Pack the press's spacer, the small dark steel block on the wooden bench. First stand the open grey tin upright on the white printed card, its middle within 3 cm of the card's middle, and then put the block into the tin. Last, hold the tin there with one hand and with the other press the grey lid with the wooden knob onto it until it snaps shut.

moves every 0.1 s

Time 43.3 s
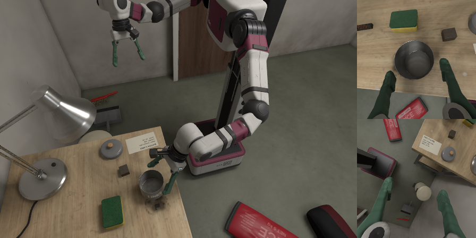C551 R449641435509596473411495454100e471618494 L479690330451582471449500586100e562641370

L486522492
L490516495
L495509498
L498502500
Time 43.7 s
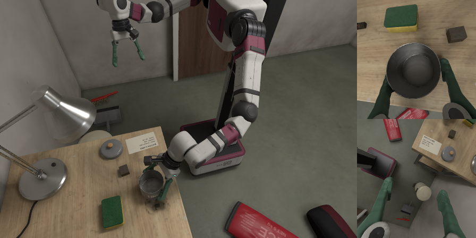C551 R449641435509596473411495454100e471618494 L475696328451582471449500586100e555645372

hold
hold
L500500500500500500470
hold
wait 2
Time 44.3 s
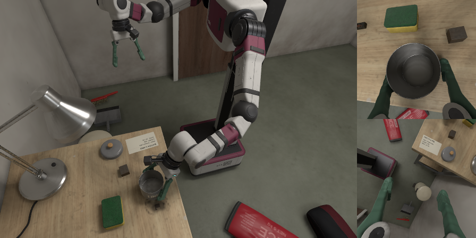C551 R449641435509596473411495454100e471618494 L475696328451582471449500586097e555645372

hold
hold
hold
hold
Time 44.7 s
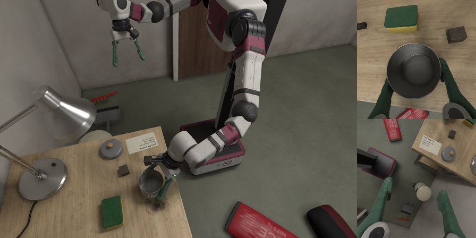C551 R449641435509596473411495454100e471618494 L475696328451582471449500586091e555645372

hold
hold
hold
hold
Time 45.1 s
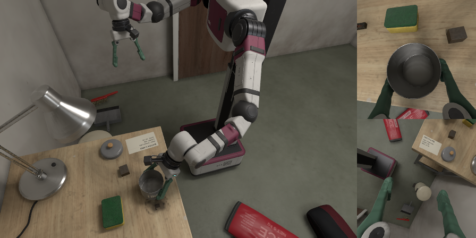C551 R449641435509596473411495454100e471618494 L475696328450582471449500586090e555645372

L500487501
L499476505500501500500
L496479515500504500500
L492489527500507500500
